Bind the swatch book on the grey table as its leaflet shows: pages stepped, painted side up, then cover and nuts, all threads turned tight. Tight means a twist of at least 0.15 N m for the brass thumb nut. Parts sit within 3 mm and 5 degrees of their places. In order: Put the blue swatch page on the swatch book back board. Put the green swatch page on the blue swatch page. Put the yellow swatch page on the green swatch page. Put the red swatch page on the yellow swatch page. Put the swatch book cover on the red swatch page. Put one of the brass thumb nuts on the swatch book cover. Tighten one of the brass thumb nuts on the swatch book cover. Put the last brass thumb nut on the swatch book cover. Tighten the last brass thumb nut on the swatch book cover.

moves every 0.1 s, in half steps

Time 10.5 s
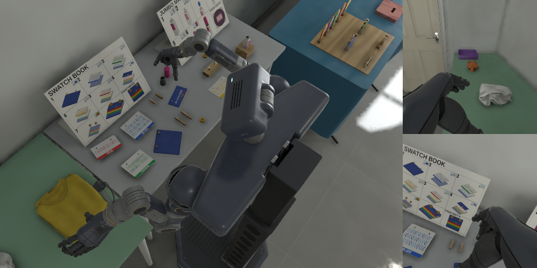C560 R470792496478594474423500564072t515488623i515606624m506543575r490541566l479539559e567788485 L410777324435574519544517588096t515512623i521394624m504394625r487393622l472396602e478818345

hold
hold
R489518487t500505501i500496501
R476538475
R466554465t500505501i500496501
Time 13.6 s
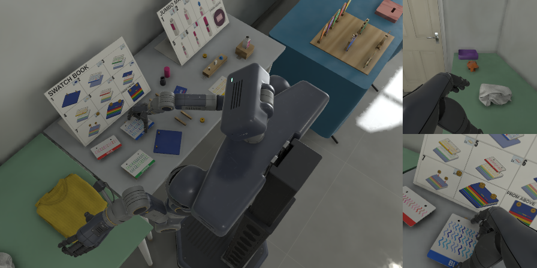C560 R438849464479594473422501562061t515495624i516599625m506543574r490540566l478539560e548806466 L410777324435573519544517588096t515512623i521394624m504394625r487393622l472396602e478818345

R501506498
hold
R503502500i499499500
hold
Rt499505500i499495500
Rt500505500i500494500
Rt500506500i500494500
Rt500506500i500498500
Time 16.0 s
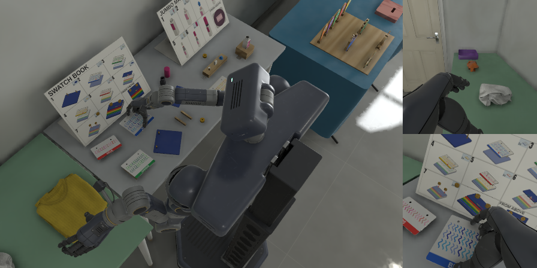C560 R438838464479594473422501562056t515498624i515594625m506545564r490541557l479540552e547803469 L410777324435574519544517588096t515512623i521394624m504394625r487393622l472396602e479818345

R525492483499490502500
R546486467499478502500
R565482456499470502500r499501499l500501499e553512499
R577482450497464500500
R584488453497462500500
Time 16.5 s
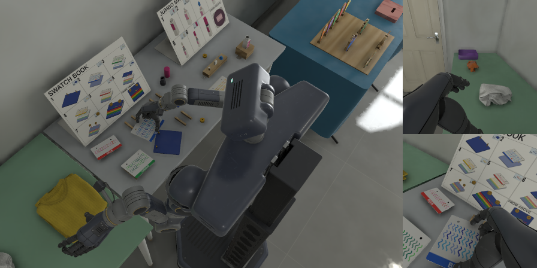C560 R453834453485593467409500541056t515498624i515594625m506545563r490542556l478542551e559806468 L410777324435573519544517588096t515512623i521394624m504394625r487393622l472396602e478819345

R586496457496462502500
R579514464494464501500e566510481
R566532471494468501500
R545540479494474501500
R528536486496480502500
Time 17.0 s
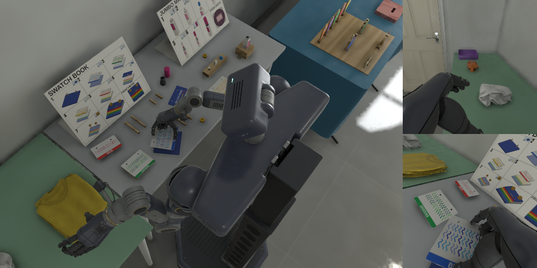C560 R470840445494592461401499514056t515498624i515594625m506545562r490542556l478542551e575810461 L410777324435573519544517588096t515512623i521394624m504394625r487393622l472396602e478819345

R515522493
hold
hold
R501498498501498498500
hold
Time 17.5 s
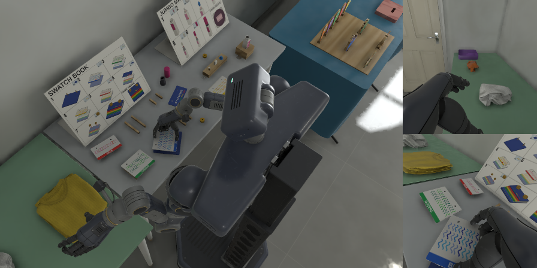C560 R471842444495592460401499510056t515498624i515594625m506545562r490542556l478542551e577810460 L410777324435573519544517588096t515512623i521394624m504394625r487393622l472396602e478819345

R502500501500500500500
R502500501
R503500500
R503504502500498500500
R505508506497498500500
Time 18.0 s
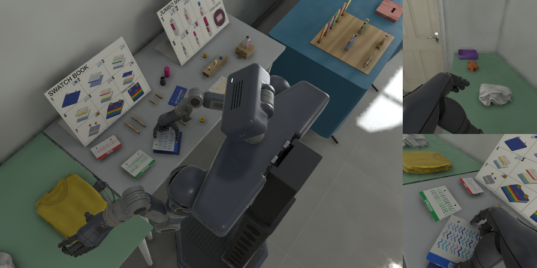C560 R471843445495592460400499510056t515498624i515594625m506545562r490542556l478542551e577810461 L410777324435573519544517588096t515512623i521394624m504394625r487393622l472396602e478819345

R504508505497498500500
R502508501
R501506498
R501506498
R501508498
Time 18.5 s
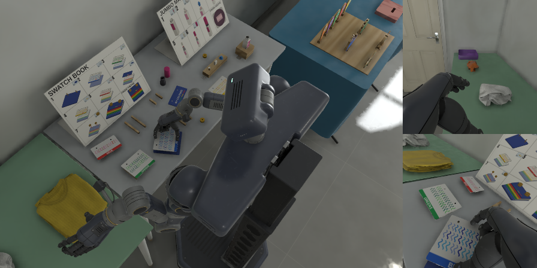C560 R471845445495591459400499509056t515498624i515594625m506545562r490542556l478542551e577810460 L410777324435573519544517588096t515512623i521394624m504394625r487393622l472396602e478819345

R501508498
R503506500
R503504500
hold
hold
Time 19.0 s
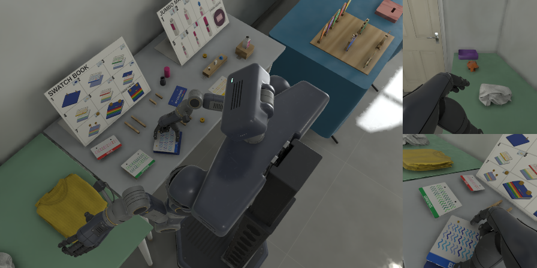C560 R472847445496591459400499509056t515498624i516594625m506545562r490542556l478542551e577810460 L410777324435573519544517588096t515512623i521394624m504394625r487393622l472396602e478819345

R500500500
hold
hold
R503502500
R503506500
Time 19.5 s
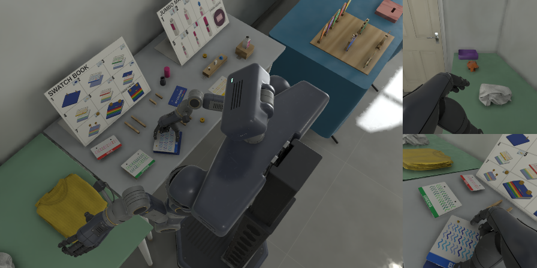C560 R472847445496591459400499509056t515498624i516594625m506545562r490542556l478542551e577810459 L410777324435573519544517588096t515512623i521394624m504394625r487393622l472396602e478819345

R501508498
R501508498
R501508498
R503508500
R503508500
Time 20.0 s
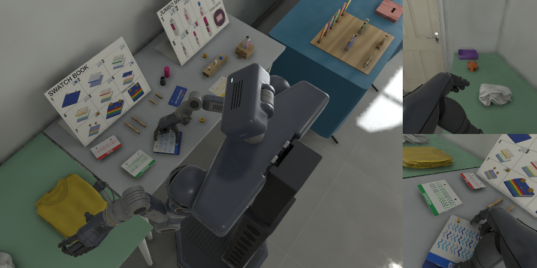C560 R471850445496591459400499509056t515498624i516594625m506545562r490542556l478542551e577811459 L410777324435573519544517588096t515512623i521394624m504394625r487393622l472396602e478819345

R503508500
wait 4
Ri500482501r500501500
Rt500512502i500488502m500500503r500500502l500499501
R501500498t500502502i500498502m500499506r500499506l501498506
Rt500495500i500506500m500499510r501497506l501498505
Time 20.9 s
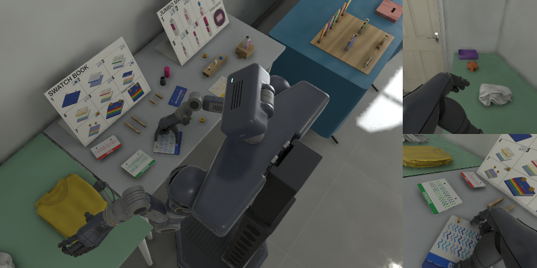C560 R471851445496591459400499509055t515498625i515594626m506544567r490541560l478540554e577811458 L410777324435573519544517588096t515512623i521394624m504394625r487393622l472396602e478819345

Rt500494499i500507499m500499508r500498507
Rt500493498i500508498m500500506l500500502
R501500498t499494499r500501503
R501492498i500501500r500500502l500500502
R503484500r500500501
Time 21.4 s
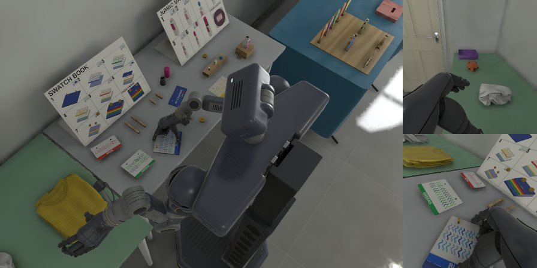C560 R471850445496591459400499509068t515490624i515602625m506544574r490540566l478539558e577811458 L410777324435573519544517588096t515512623i521394624m504394625r487393622l472396602e478819345

R503474500t500501500l500500502
R502466501t500502500i500499500e498490516
R500458500i500499500l501500501e497488520
R501454498t500501500
R501470498
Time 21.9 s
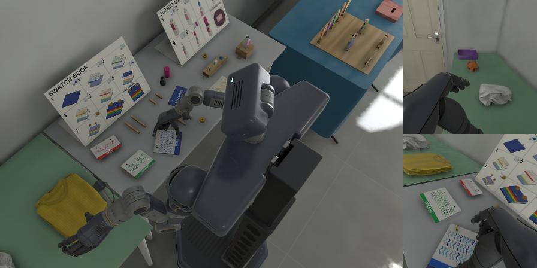C560 R471840445496591459400499509065t515492624i515601625m506544575r490540566l479539559e577809462 L410777324435573519544517588096t515512623i521394624m504394625r487393622l472396602e478818345

hold
R501498498
hold
R500496497500502500500t500506500i500494500
R489482485503512500500t500507500
R475470469506524499500t500507500i500494500
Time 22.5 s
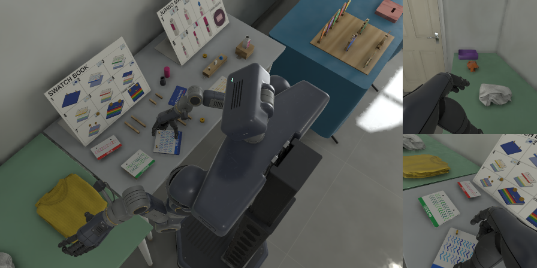C560 R469837443493592461401499515056t515498624i515595625m506544575r490540566l479539559e575809462 L410777324435573519544517588096t515512623i521394624m504394625r487393622l472396602e478818345

R462472457507530498500t500505501i500496501
R455482450505534496500t500502500i500498500
R451492444504536498500
R450498446504536498500
R452504447503534500500e432504485
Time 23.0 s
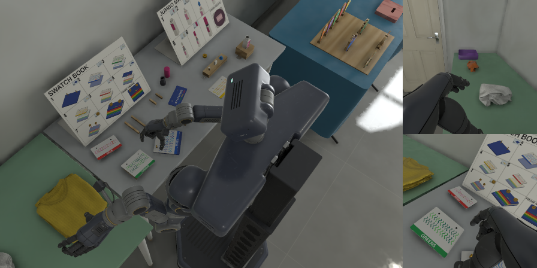C560 R456834430485594468411501546052t515501624i515592625m506544575r490540566l479539559e561813456 L410777324435573519544517588096t515512623i521394624m504394625r487393622l472396602e478818345

R455508450503532500500e433498490
R464512458502528501500e444496489
R474514468502522501500
R487508483502512501500
R499502494500504503500
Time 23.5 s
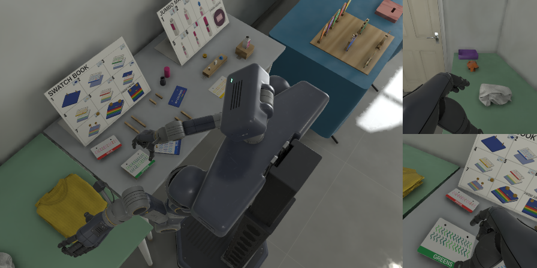C560 R448837422479594473421500562052t515501624i515592625m506544575r490540566l479539559e547813453 L410777324435574519544516588096t515512623i521394624m504394625r487393622l472396602e478818345

hold
hold
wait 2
R502500501
R503500502
R503500502
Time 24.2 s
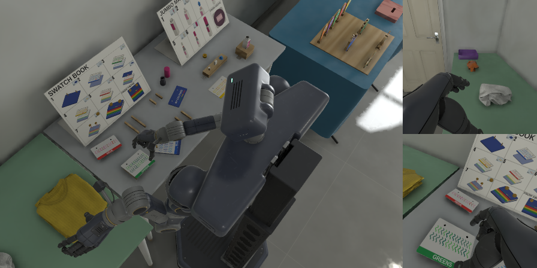C560 R448837422478594473421500562052t515501624i515592625m506544575r490540566l479539559e548813453 L410777324435574519544517588096t515512623i521394624m504394625r487393622l472396602e478818345

hold
hold
R490502483495500504500
R480508470488500509500
R481520471485500511500
R487532481485500511500
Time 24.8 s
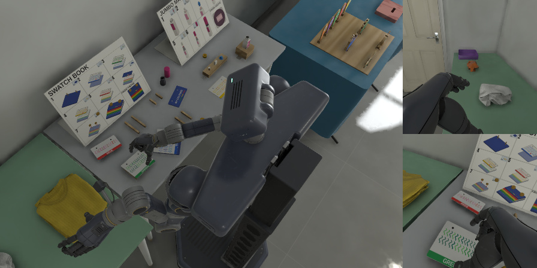C560 R444840417474591466421500562052t515501624i515592625m506544575r490540566l479539559e548814451 L410777324435574519544516588096t515512623i521394624m504394625r487393622l472396602e478818345

R494534491487500511500
R501530498491500508500
R503526500494500505500
R503522500
R502518501
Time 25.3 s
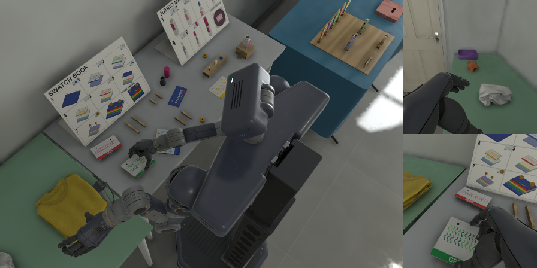C560 R443848416469586460421500562052t515501624i515592625m506544575r490540566l479539559e554817446 L410777324435573519544517588096t515512623i521394624m504394625r487393622l472396602e478818345

R503514500e499498504
R503508500e498498506
hold
Ri499500500
Rt499499500
Rt499506500i499494500
Rt499507500
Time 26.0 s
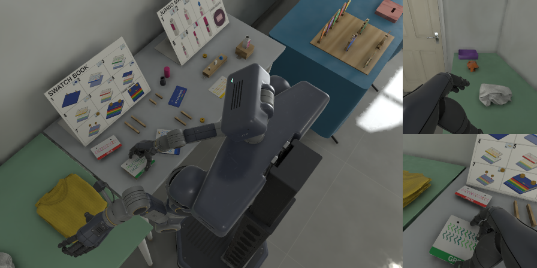C560 R443849416468586460421500562050t516502624i515592625m506544575r490540566l479539559e555817446 L410777324435573519544517588096t515512623i521394624m504394625r487393622l472396602e478818345

Ri500494500
Rt499507500i500498500
Rt499507500
hold
Ri500493501m500500499
Rt499511500i500487501m500500497r500501498l500500498
Rt500516500i501481501r500500497
Rt500517500i501481500m500500497r500500497l501500497
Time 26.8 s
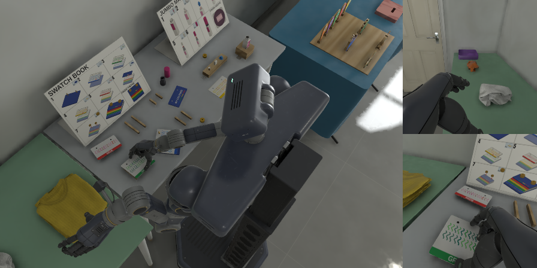C560 R443849416468586460421500562047t516506624i515591625m506544572r490540564l479539558e555817447 L410777324435573519544517588096t515512623i521394624m504394625r487393622l472396602e478818345

R503502500m500500497r500500497
R503496500m500500497r500500497l501501498
R503490500m500500497r500500497l500500498
R501478498
R503466500m500500497r500500497l500500498
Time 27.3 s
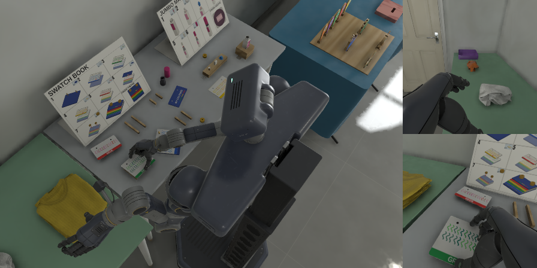C560 R443847416469586460421500562047t516505624i516591625m506544568r490540560l479540555e554816447 L410777324435574519544517588096t515512623i521394624m504394625r487393622l472396602e478819345

R503452500
R503448500m500500497r500501497l500501498
R501466498
Rm500501498l500501498
Rm500501498r499501499
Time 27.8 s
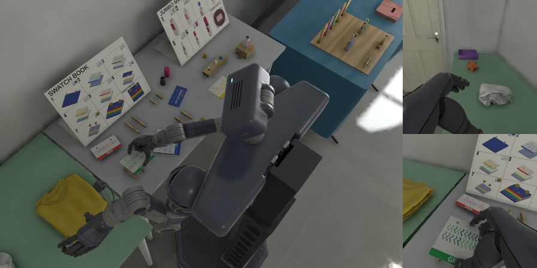C560 R443838416469586460421500562047t516505624i516591625m506544564r490541557l478541552e551815449 L410777324435573519544517588096t515512623i521394624m504394625r487393622l472396602e478818345

hold
R505496504500498500500
R515486513503492500500r500502499l500501500
R528476530507484498500e520496520
R541478545508476499500e535494526
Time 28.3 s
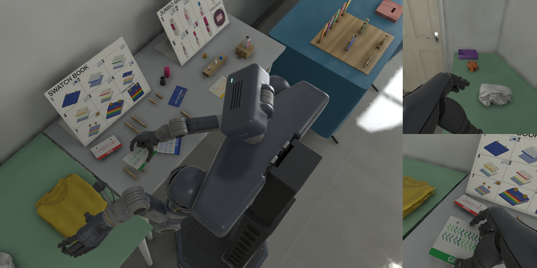C560 R447835420473588460416499555048t516505624i516591625m506545563r490543556l478542551e554815451 L410777323435573519544516588096t515512623i521394624m504394625r487393622l472396602e478819345

R553484556508472499500e550494527
R557490561508470496500e553490529
R558496563508468496500e550482537
R557504561508468496500e551476542
R553510559505468496500e548472543
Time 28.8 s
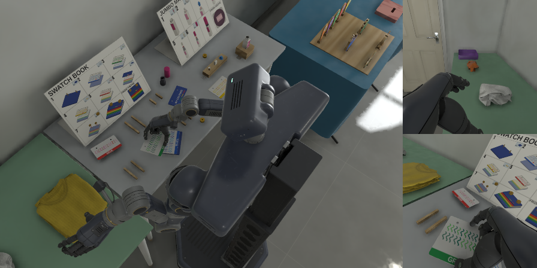C560 R463834437487591461404498529048t516505624i516591625m506545563r490543556l478542551e568811459 L410777324435573519544517588096t515512623i521394624m504394625r487393622l472396602e478818345

R545522550504472498500e540472537
R536532539504476498500e529478529
R525534526502480497500
R517530517502484497500
R508518509
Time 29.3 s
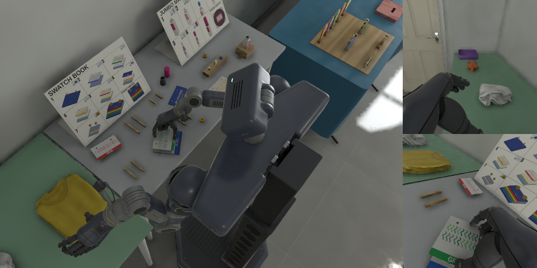C560 R470842445496592462400500510048t516505624i516591625m506545563r490543556l478542551e576806466 L410777324435573519544517588096t515512623i521394624m504394625r487393622l472396602e478818345

R504504501500498500500
hold
hold
hold
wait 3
R500498497
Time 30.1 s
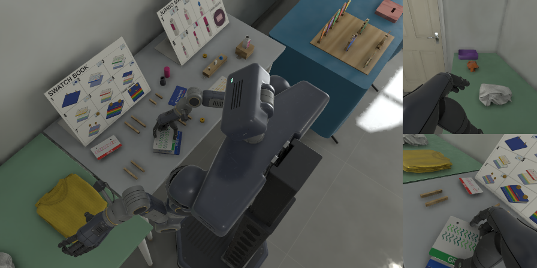C560 R471842445496592461400500510048t516505624i516591625m506545563r490543556l478542551e576806466 L410777324435573519544517588096t515512623i521394624m504394625r487393622l472396602e478818345

hold
hold
R502500501
R502504501
R503510502
R503512502
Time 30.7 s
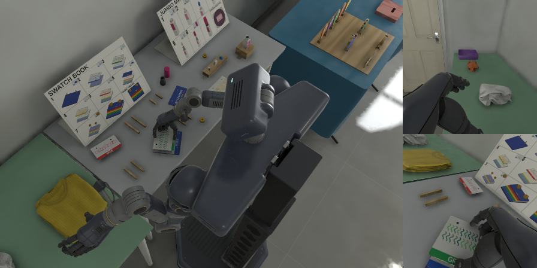C560 R470844445496592461400500510048t516505624i516591625m506545563r490543556l478542551e576807465 L410777324435573519544517588096t515512623i521394624m504394625r487393622l472396602e478818345

R503510500
R503508500
R503508500
R503508500
R501506498
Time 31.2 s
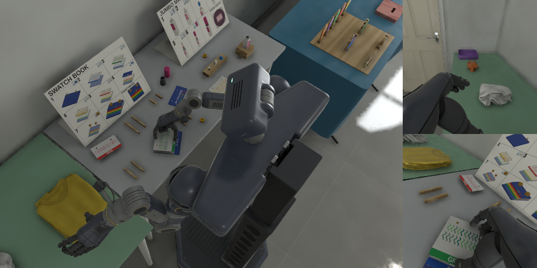C560 R471846445496592461400500510048t516505624i516591625m506545563r490543556l478542551e576807464 L410777324435573519544517588096t515512623i521394624m504394625r487393622l472396602e478818345

R500504500
hold
hold
hold
R503502500
R503508500
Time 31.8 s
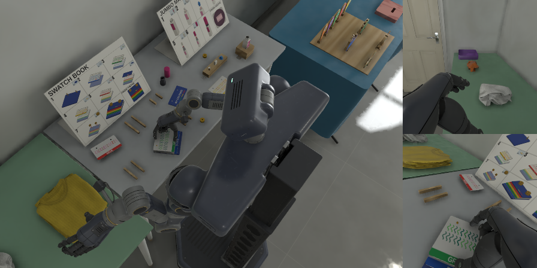C560 R471847446496592461400500510048t516505624i516591625m506545563r490543556l478542551e576807464 L410777324435573519544517588096t515512623i521394624m504394625r487393622l472396602e478818345

R501510498
R501510498
R501510498
R503508500
hold
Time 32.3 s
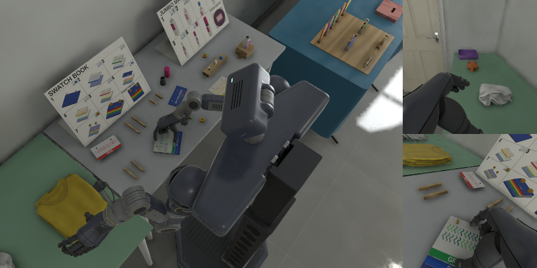C560 R471850446496592461400500510048t516505624i516591625m506545563r490543556l478542551e576808463 L410777324435573519544517588096t515512623i521394624m504394625r487393622l472396602e478818345

hold
R501500498
Rt500512500i500487500m500500503r500499502l500499501
Rt500501501i500497501m500499506r500498506l501498505
Rt499494500i499503500m500497509r500499506
Rt500493500i500505500m500499508r500499508
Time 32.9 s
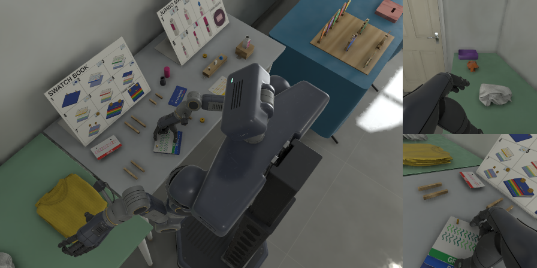C560 R471850446496592461400500510048t516504625i515591626m506543569r490541561l478540555e576808463 L410777324435573519544517588096t515512623i521394624m504394625r487393622l472396602e478818345

Rt499493499m500500506r500499505l500500502
R503498500t499494499i499504499l500500502
R503492500i499503499
R500484500t500501500l500500502
R500474500i500499500
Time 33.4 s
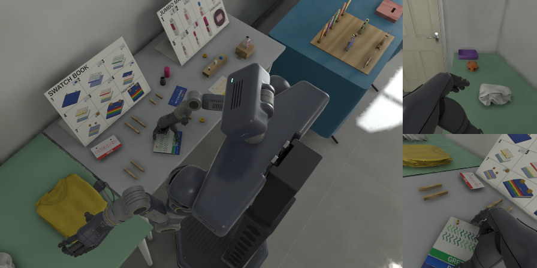C560 R471849446496592461400500510058t515497624i514597625m506543574r490540566l478540558e576808464 L410777324435573519544517588096t515512623i521394624m504394625r487393622l472396602e478819345

R501466498
R501458498l501499501
R503456500
R503470500
hold
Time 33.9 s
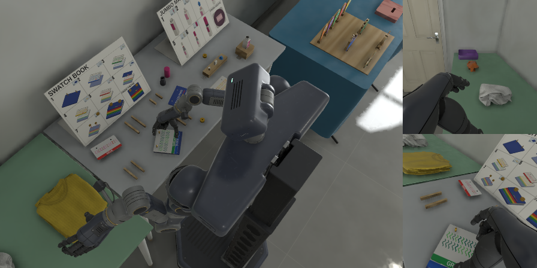C560 R471839446496592461400500510056t515498624i515595625m506543574r490540566l479539559e576806466 L410777324435573519544517588096t515512623i521394624m504394625r487393622l472396602e478818345

R501498498
hold
R503498502t500505500i500494500
R519488519500504500500t500506500e519492504
R536476539502508501500t500503500i500498500e538488503
R553472559503512500500t500507501i501492501m500500499e553488499
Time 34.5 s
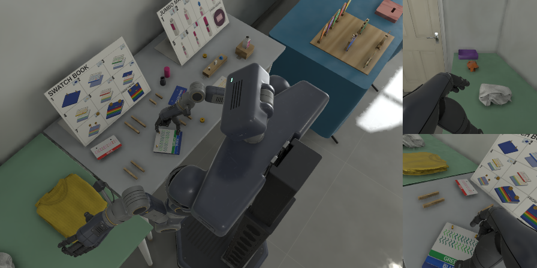C560 R474836450495592462401500513049t515503624i515590625m506543574r490540566l479539559e580805467 L410777324435574519544517588096t515512623i521394624m504394625r487393622l472396602e479818345

R564474572501514498500t500502500i500499500m500501500e559486494
R569480578501514498500t500501500e563484489
R571486579503514500500e559484484
R571492579501516498500i500501500e556484481
R571494579501516498500
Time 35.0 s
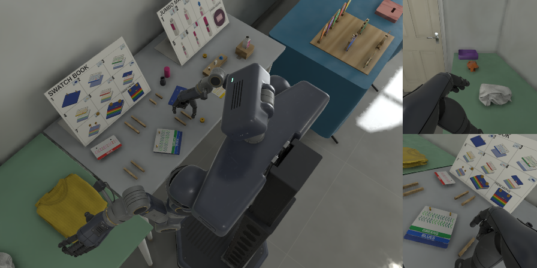C560 R493832471490593464404500527046t515505624i515589625m506544574r490540566l479539559e596801462 L410777324435573519544517588096t515512623i521394624m504394625r487393622l472396602e478818345

R571496579503514500500m500499500
R571498579501514498500
R570500581501516498500
R570500581501516498500e532482491
R572500580501516498500e528482496
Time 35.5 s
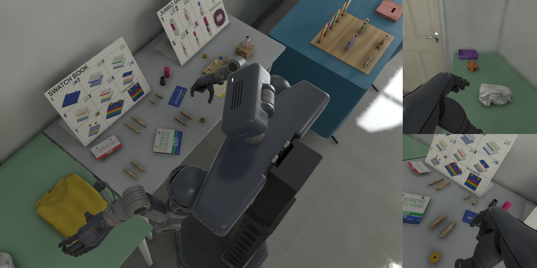C560 R512831493486593467409500541046t515505624i515589625m506543574r490540566l479539559e606797457 L410777324435573519544517588096t515512623i521394624m504394625r487393622l472396602e478818345

R572500580503514500500e521484495
R571502579503514500500e516486499
R569504578500516500500e512486504
R569508578500516500500e507488508
R568510577503516500500e505488511
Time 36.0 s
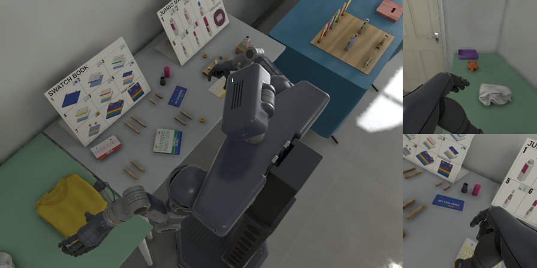C560 R531833515481594470415500553046t515505624i515589625m506543574r490540566l479539559e610793457 L410777324435573519544517588096t515512623i521394624m504394625r487393622l472396602e478818345

R561516569503514500500e502490511
R552518558500512500500
R541518545500508500500
R531514532500506500500
R515508516
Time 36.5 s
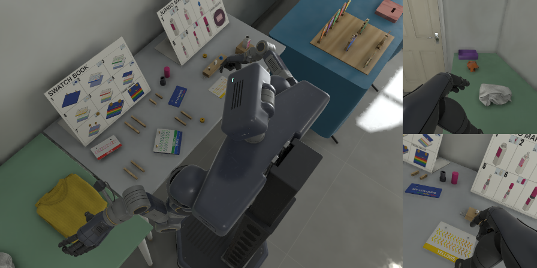C560 R544837530478594472421500561046t515505624i515589625m506543574r490540566l479539559e610792460 L410777324435573519544517588096t515512623i521394624m504394625r487393622l472396602e478818345

R505500504501502498500
hold
hold
hold
hold
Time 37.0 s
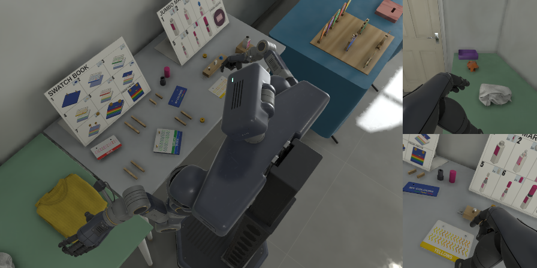C560 R545838531479594473422500562046t515505624i515589625m506543574r490540566l479539559e610791461 L410777324435573519544517588096t515512623i521394624m504394625r487393622l472396602e478818345

R483506483
R466514468
R465526467502502501500e494520481
R470536473e492518484
R485538484
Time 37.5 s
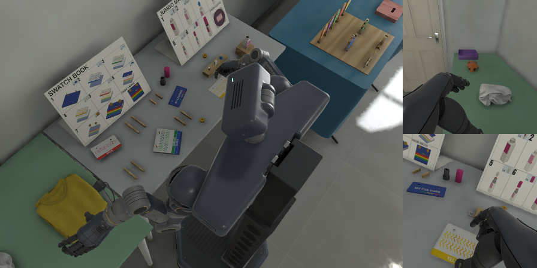C560 R537844525478594473422499563046t515505624i515589625m506543574r490540566l479539559e608795457 L410777324435573519544517588096t515512623i521394624m504394625r487393622l472396602e479818345

R496536495
R500530497
R500522497
R501518498
R501512498
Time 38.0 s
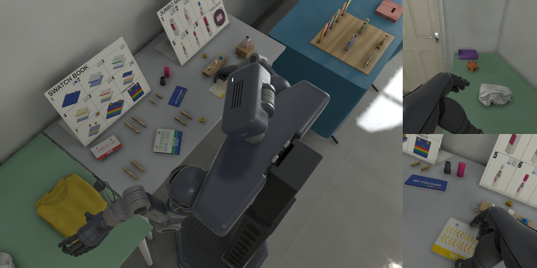C560 R537852525478594473422500563046t515505624i515589625m506543574r490540566l479539559e606798456 L410777324435573519544517588096t515512623i521394624m504394625r487393622l472396602e479818345

R501506498
hold
hold
Rt499504500i500494500
hold
Ri500494500
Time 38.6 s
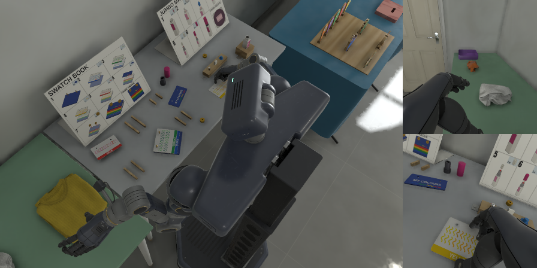C560 R537852525478594473422500563044t515505624i515586625m506543574r490540566l479539559e606798456 L410777324435573519544517588096t515512623i521394624m504394625r487393622l472396602e479818345

Rt499505500i500499500
hold
Rt499500500i500499500
Rt500506500i501493500m500500499
Rt500511500i501487500m500500497r500500497l500500498
Rt500516499i501484499
Rm500500497r500500497l501500497
